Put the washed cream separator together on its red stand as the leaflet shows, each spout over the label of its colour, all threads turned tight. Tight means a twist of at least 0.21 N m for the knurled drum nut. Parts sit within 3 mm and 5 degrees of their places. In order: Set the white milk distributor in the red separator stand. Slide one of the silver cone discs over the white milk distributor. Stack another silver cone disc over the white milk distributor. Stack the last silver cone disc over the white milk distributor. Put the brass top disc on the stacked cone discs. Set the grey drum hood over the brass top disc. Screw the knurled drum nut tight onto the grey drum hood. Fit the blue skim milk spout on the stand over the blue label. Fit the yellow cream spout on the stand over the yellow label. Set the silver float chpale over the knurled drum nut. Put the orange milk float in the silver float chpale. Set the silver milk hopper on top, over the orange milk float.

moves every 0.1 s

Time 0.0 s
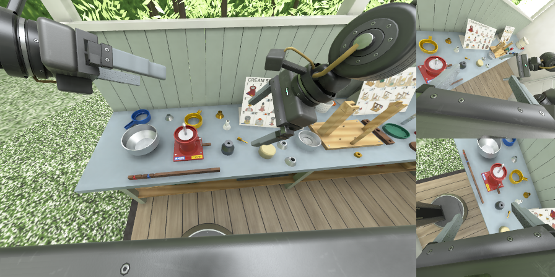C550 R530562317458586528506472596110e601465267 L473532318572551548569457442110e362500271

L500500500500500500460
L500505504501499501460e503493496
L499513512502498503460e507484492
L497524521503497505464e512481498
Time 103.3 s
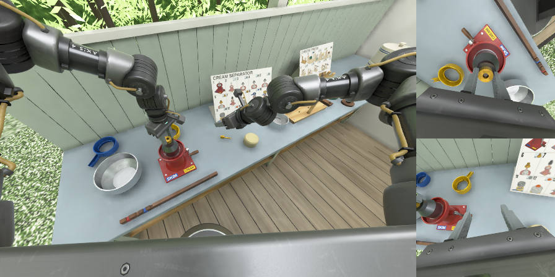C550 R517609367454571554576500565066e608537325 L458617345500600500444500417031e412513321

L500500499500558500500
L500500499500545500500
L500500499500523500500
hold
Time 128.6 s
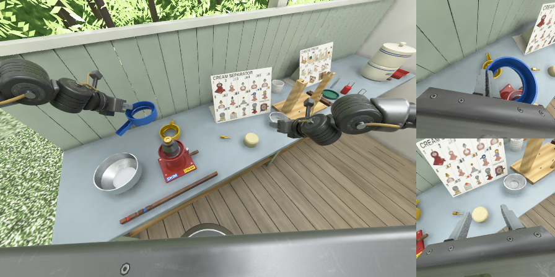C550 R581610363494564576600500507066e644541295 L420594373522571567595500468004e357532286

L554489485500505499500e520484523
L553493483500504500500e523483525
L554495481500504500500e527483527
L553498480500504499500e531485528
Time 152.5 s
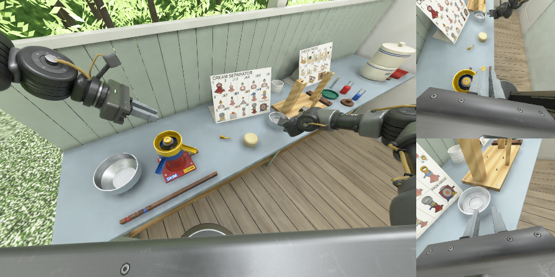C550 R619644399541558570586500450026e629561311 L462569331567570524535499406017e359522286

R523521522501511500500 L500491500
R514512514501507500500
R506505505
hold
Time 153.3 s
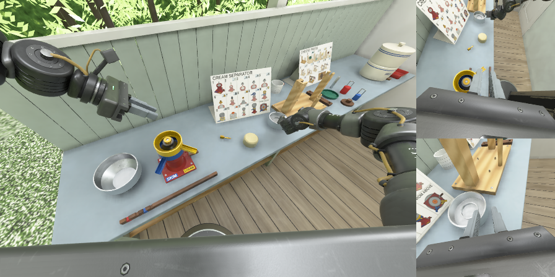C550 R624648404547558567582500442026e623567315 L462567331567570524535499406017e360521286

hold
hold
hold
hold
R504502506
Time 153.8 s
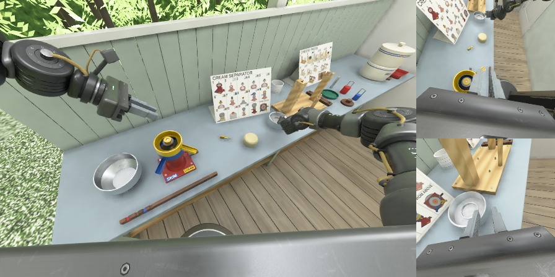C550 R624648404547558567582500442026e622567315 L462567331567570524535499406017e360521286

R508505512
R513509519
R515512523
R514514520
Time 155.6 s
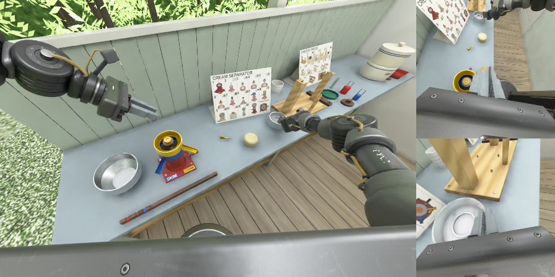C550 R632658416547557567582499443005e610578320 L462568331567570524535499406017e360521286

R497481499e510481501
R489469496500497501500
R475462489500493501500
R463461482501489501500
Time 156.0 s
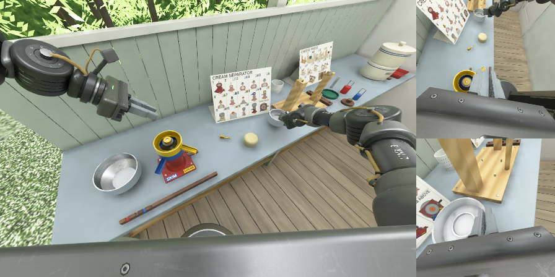C551 R627648414544558569585500447005e617567318 L462567331567570524535499406017e360521285

R457464480501487500500
R455469479500487500500
R453470480500486500500
R453470479501486501500e513477491
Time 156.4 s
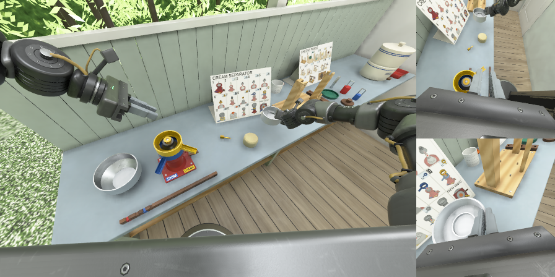C551 R609635406530558576593499464005e626556314 L462567331567570524535499406017e359521286

R453469478501486501500
R452469478500486501500
R453470478500486500500
R452469478500486501500
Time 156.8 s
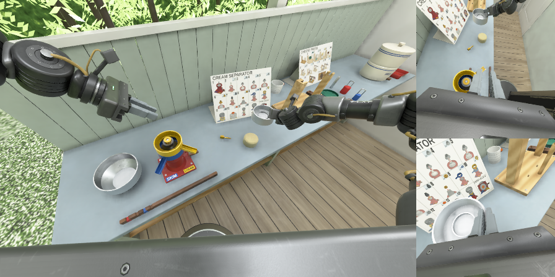C550 R590623397514558580599500483005e630549311 L462568331567570524535499406017e360521286

R452469478501486501500e501483499
R452470478501486501500e497481502
R451472477500486500500
R450474476500485500500
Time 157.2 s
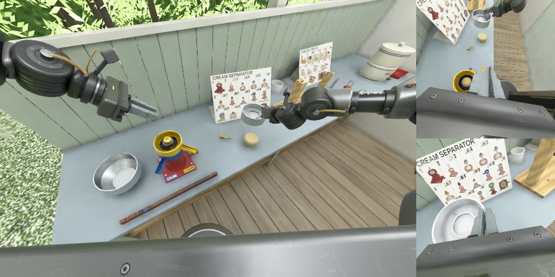C550 R571611387498557582600500503005e629541312 L462568331567570524535499406017e360521286

R449476476500485501500
R448479475500486501500
R447481474500486501500e479483514
R447485474500486501500e478486514
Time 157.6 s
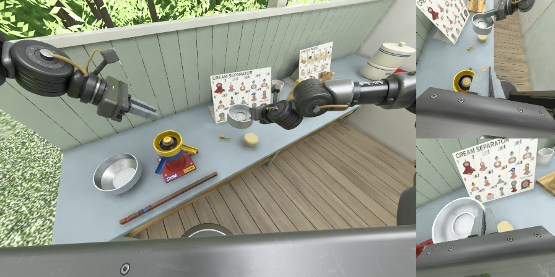C550 R550602377481557580597500523005e622535316 L462567331567570524535499406017e359521286

R447488474500485501500e477488514
R447491473500485500500
R446493473500485501500
R447495473500486501500
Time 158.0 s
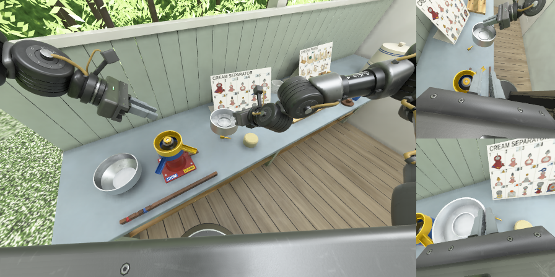C550 R528599367465557574590500543005e611531323 L462568331567570524535499406017e360521286

R446497472500486501500
R447498472500486501500e463497516
R446499471499486501500
R447499471500486500500
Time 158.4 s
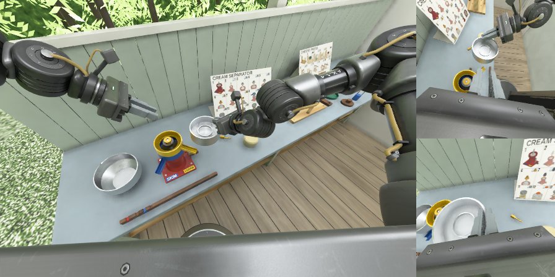C550 R506598355451557566580500560005e596530329 L462568331567570524535499406017e360521286

R447499471500486500500
R448498472500486501500e464504509
R448499472499486501500e465505507
R453499474499487501500e469505505
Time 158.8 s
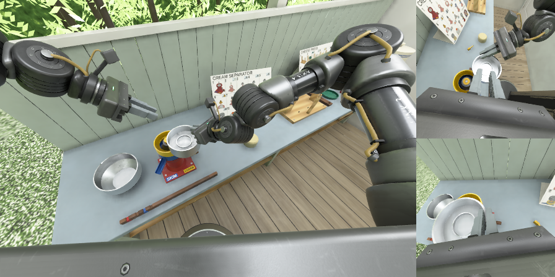C550 R484598344439557555566499575005e579530334 L462568331567570524535499406017e360521286

R462499478500489501500
R475498486500493501500
R490499494
hold
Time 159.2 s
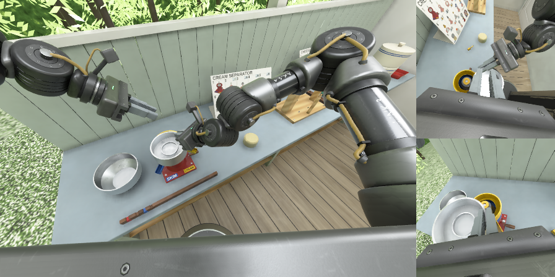C550 R472598338433557548558500582005e571532335 L462567331567570524535499406017e360521286

R501499500
hold
R498499504
R495499513501500500500
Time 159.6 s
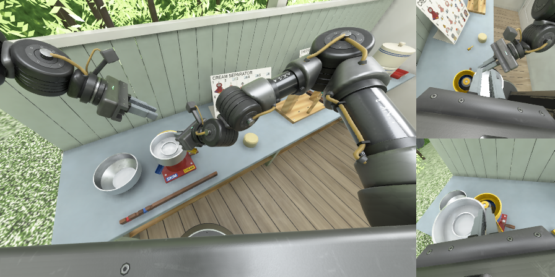C550 R472598338433557548558500582005e571532335 L462567331567570524535499406017e360521286

R491499524
R487500534502500499500
R485501538503500499500
R484504537503499499500e493509502
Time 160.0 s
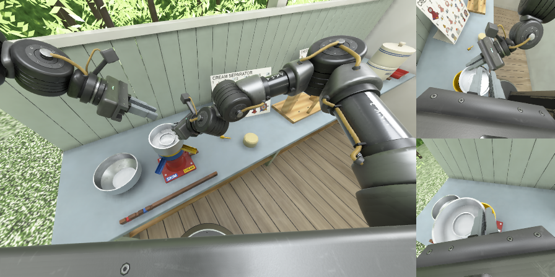C551 R467598351434557549558496581005e570536335 L462567331567570524535499406017e360521286

R488509527
R494514513501500500500
R499517503
R500512499
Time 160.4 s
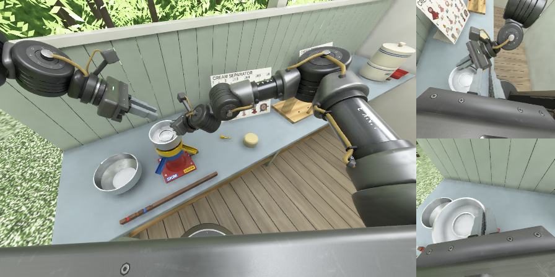C551 R464604359435557550558494582005e568542336 L462568331567570524535499406017e360521286

R500506499499500501500
R500504498498500502500
R501505499497500502500
R501506500496500503500
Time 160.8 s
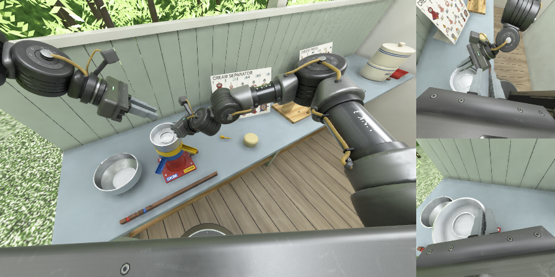C550 R464607358434557549558496582005e569545336 L462568331567570524535499406017e360521286

R501504501497500503500
R501502501498500502500
R501499500
hold
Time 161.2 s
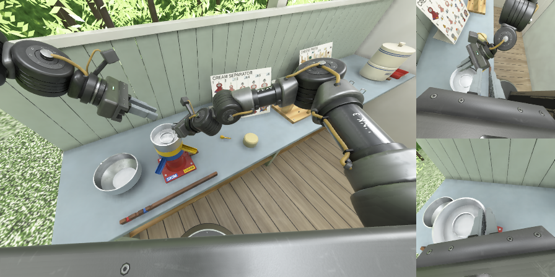C550 R464608359433557548558500582005e571547336 L462568331567570524535499406017e360521286

hold
R500499500500500500517
hold
hold
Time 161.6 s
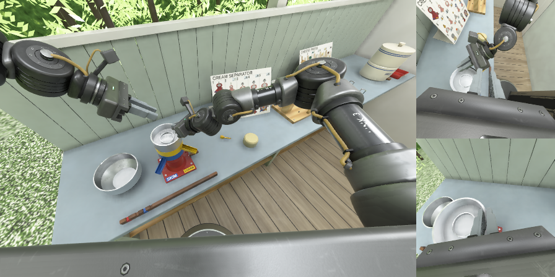C550 R464608359433557548558500582014e570547336 L462568331567570524535499406017e360521286

hold
hold
hold
R501498499
R502492498
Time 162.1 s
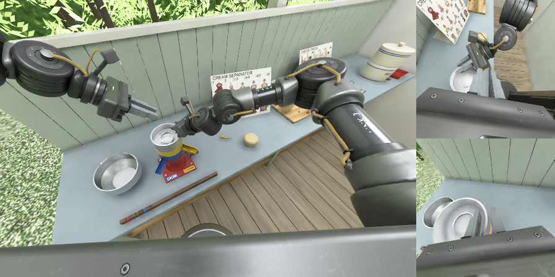C550 R464608359433557548558500582022e571546336 L462568331567570524535499406017e360521286

R503484497
R505477497
R505476497
R504480497
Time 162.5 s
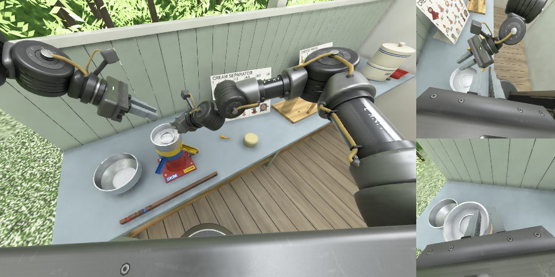C550 R465600358433556548558500582022e573540336 L462568331567570524535499406017e360521286

R502488498
R501495499
hold
hold
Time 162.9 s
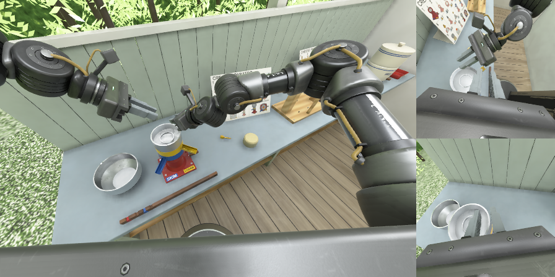C550 R466597357433557548558500582022e573537335 L462568331567570524535499406017e360521286

B500500499
B500500494
B500500487
B500500480
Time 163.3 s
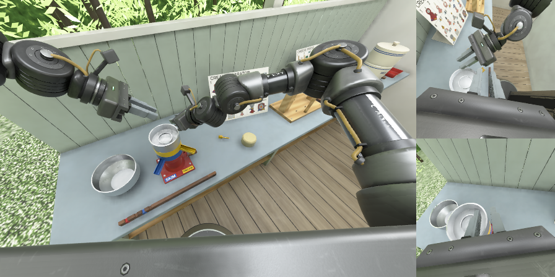C550 R466597357433557548558500582022e573537336 L462568331567570524535499406017e360521285

R502499501 B500500473
B500500467
B500500460
L501500500 B500500454
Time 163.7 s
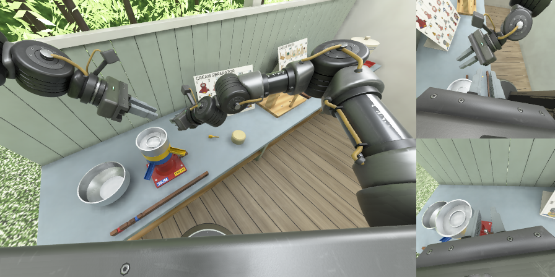C550 R466597357433557548558500582022e571537337 L462568331567570524535499406017e359521283

R501500500 B500500449
B500500443
B500500438
B500500433
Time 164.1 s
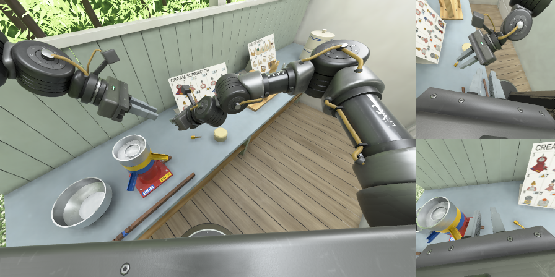C550 R466597357433557548558500582022e571537337 L462568331567570524535499406017e358521282

B500500429
R501500499 L501499500 B500500425
B500500421
R501500500 B500500417
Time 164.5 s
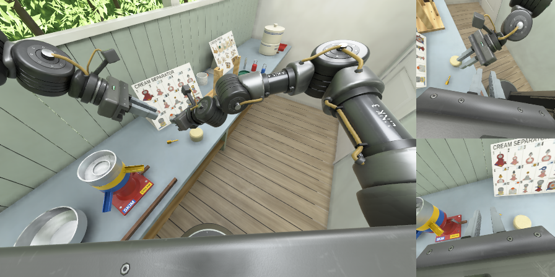C550 R466597357433557548558500582022e570537337 L462568331567570524535499406017e358521282

L502500500 B500500417
L501500499 B500500414
R501499499 B500500414
B500500412
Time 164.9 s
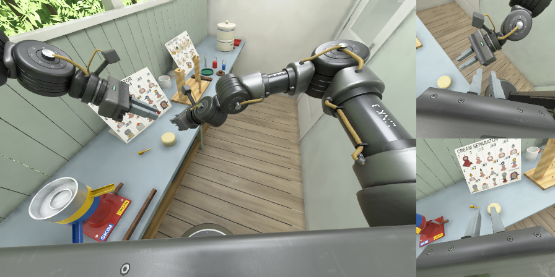C551 R467597357433557547558500582022e570537337 L463568331567570524535499406017e358521282

B500500411
B500500410
B500500413
B500500414
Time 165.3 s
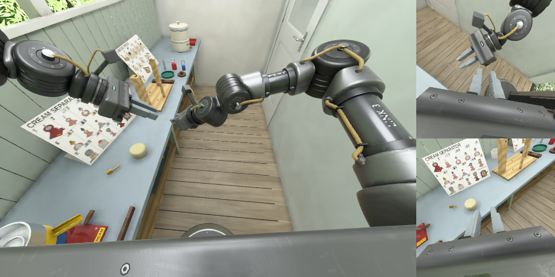C551 R467597357433557547558500582022e570537337 L463568331567570524535499406017e358521282

B500500415
B500500417
B500500420
B500500425
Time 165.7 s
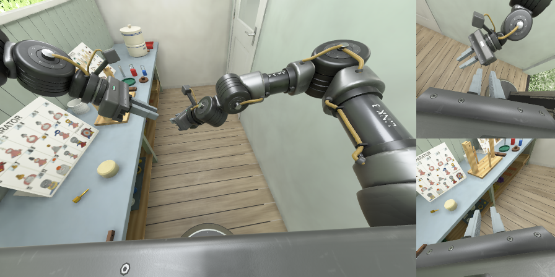C551 R467597357433557547558500582022e570537337 L463568331567570524535499406017e358521282

B500500428
B500500432
B500500436
R499500500 B500500442
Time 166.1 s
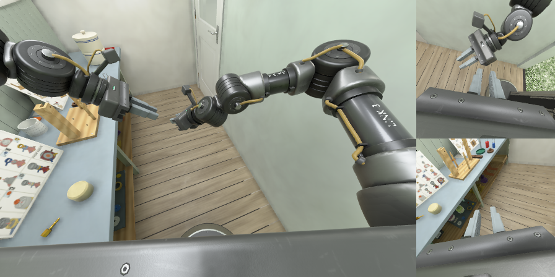C550 R467597357433557548558500582022e571537337 L463568331567570524535499406017e359521283

B500500448
L499500499 B500500453
B500500460
B500500467
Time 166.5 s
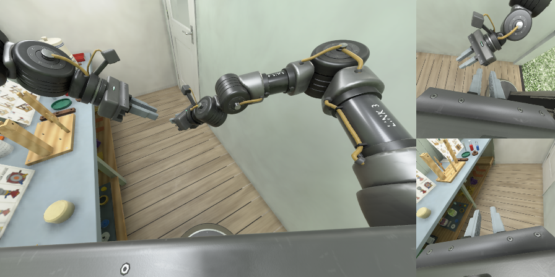C550 R466597357433557548558500582022e572537336 L462568331567570524535499406017e359521284

B500500472
R499500499 L499500500 B500500479
B500500486
L498500499 B500500493
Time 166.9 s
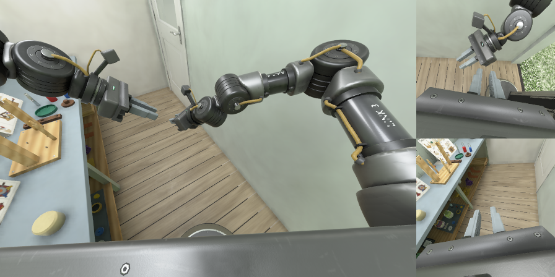C550 R466597357433557548558500582022e573537336 L462568331567570524535499406017e359521286

B501500498
B504500502
B509500506
R500500501 B514500509
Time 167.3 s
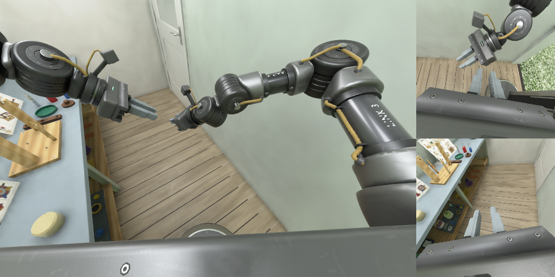C550 R466596357433556548558500582022e574538335 L462568331567570525535499406017e360521286

B519500511
L500500502 B523500513
B528500516
B532500518
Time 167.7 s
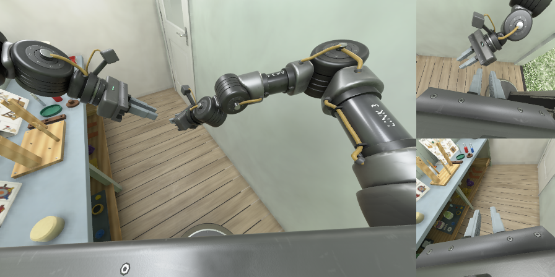C550 R466596357433557548558500582022e574537334 L462567331567570524535499406017e360521285

B537501521
R499501501 B540501523
L499501501 B544501524
B548501525
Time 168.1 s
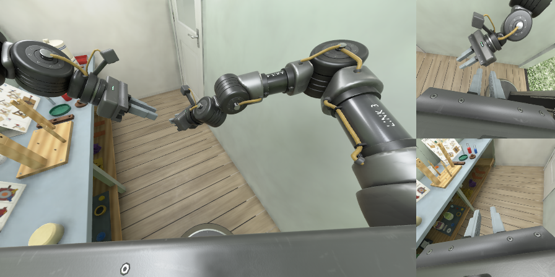C550 R466597357433557548558500582022e574537332 L462568331567570524535499406017e360521285

B552501529
B555502531
B560502533
B562502533
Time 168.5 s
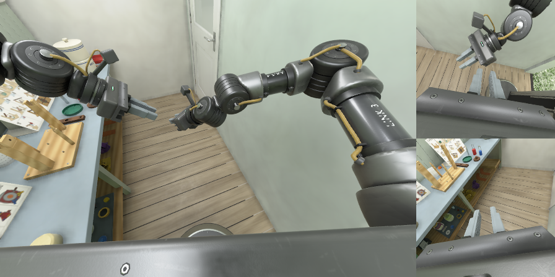C550 R466597357433557548558500582022e574537332 L462567331567570524535499406017e360521284

B565502534
B567502536
B569502538
R499500500 L499500500 B571503539
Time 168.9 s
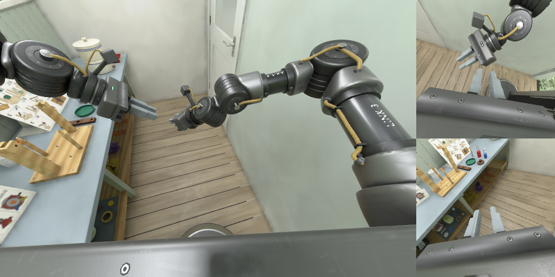C550 R466597357433557548558500582022e574537331 L462568331567570524535499406017e360521284

B574503541
B574503540
B577503541
B578503543
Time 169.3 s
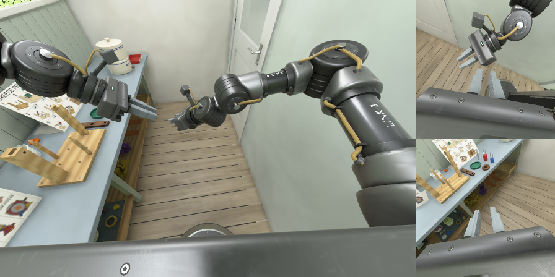C550 R466597357433557548558500582022e574537331 L462568331567570524535499406017e360521284

B578503541
B579503543
B579503543
B579503543
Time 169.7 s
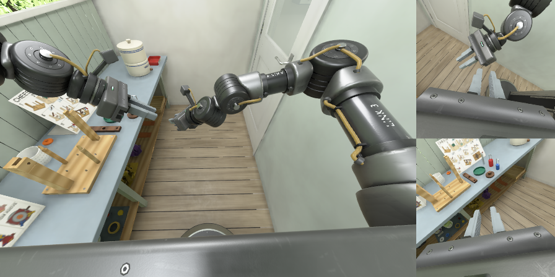C550 R466597357433557548558500582022e574537330 L462568331567570524535499406017e360521284

B577503542
B577503542
B577504542
B576503541
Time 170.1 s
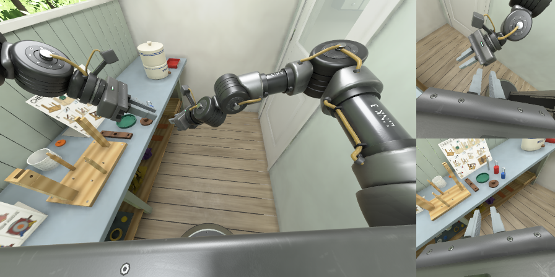C550 R466597357433557548558500582022e574537330 L462568331567570524535499406017e360521284

B574503539
B572503537
B570503539
B568503536
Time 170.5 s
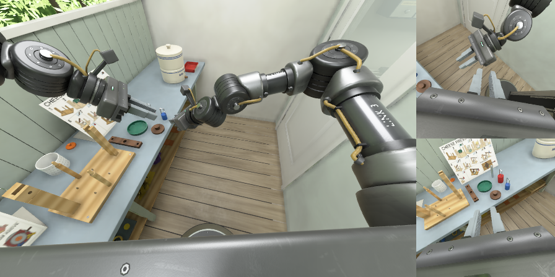C551 R466597357433557547558500582022e574537331 L462568331567570524535499406017e360521284

B564503534
B562503533
B560502531
B555502528
